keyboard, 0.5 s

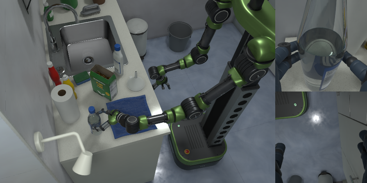R 208 1658 1191, 0 100 0, -98 0 -19, 126, tips 0 -75 146, 12 74 147, -12 74 147. L -223 1295 703, -94 34 -3, -3 0 100, 65, tips 0 41 145, 12 -41 147, -12 -42 146. Camera 2462, 1 82 58, 100 -1 0

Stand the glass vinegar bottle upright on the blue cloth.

L> x15
